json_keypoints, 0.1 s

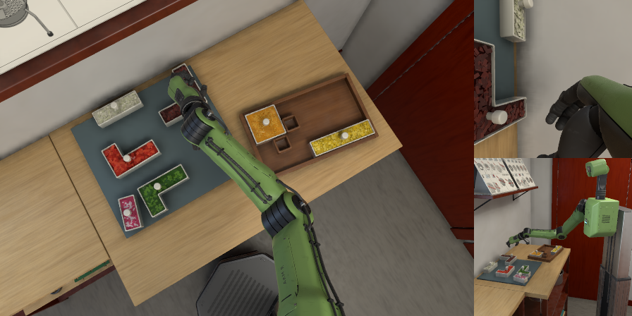R 585 -563 152, 6 -72 -69, 100 8 0, 41, tips 15 19 124, 24 75 126, 6 75 125, -10 40 66. Base. Camera 285 -299 1079, 9 -16 -98, -85 -53 0
{"arm": {"points": [578.2, -475.8, 234.8, 554.6, -565.1, 152.4, 615.3, -560.4, 152.4], "thumb": [15.3, 19.0, 124.2], "index": [23.6, 74.7, 125.6], "middle": [6.3, 75.1, 125.3], "ring": [-10.1, 40.2, 65.8]}, "base": [0.0, 0.0, 0.000]}

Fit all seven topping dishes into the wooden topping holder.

{"arm": {"points": [577.4, -476.6, 234.7, 553.8, -565.8, 152.2, 614.5, -561.1, 152.2], "thumb": [15.4, 18.3, 124.5], "index": [23.8, 75.3, 125.8], "middle": [6.3, 75.1, 125.2], "ring": [-10.0, 40.2, 65.9]}, "base": [0.0, 0.0, 0.033]}
